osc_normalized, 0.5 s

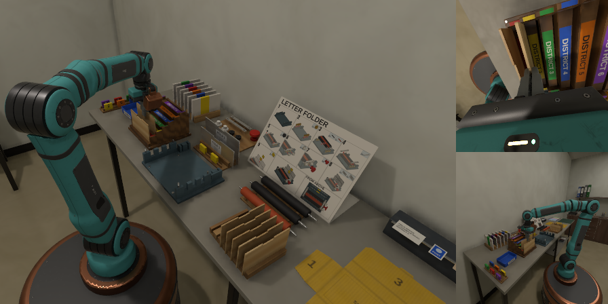R 415 261 123, 0 0 -100, 100 -8 0, 3. Camera -162 -809 802, 58 56 -59, 72 -69 6

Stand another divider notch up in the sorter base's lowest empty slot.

[0.000, 0.001, -0.055, 0.000, 0.000, 0.000, 1.00]
